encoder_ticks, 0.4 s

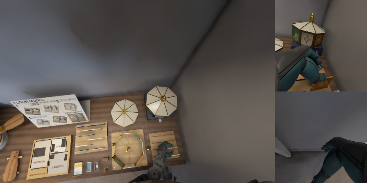R joints -36 -2 -10 36 114 21 16, -157 -222 627, 22 30 -93, -50 -78 -38, 96, tips 15 -12 123, 21 106 124, 4 106 125, -13 107 122. L joints -21 6 -70 82 104 31 -46, 104 -220 905, -1 -75 -66, -100 -1 3, 17, tips 15 -31 124, 21 -63 125, 4 -62 125, -12 -63 122. Torso joints 682. Base. Head -7 69. Camera 216 -7 1740, 36 -4 -93, -12 -99 0
1638,2027,1936,2453,3349,2291,2232,96,15,-12,123,21,106,124,4,106,125,-13,107,122,1807,2111,1249,2986,3227,2397,1530,17,15,-31,124,21,-63,125,4,-62,125,-12,-63,122,682,0,0,2048,1971,2830

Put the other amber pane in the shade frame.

1640,2026,1936,2451,3348,2290,2233,96,15,-12,123,21,106,124,4,106,125,-13,107,122,1877,2024,1214,2796,3171,2393,1680,8,15,-35,124,21,-58,125,4,-57,125,-12,-58,122,682,0,0,2048,1971,2830
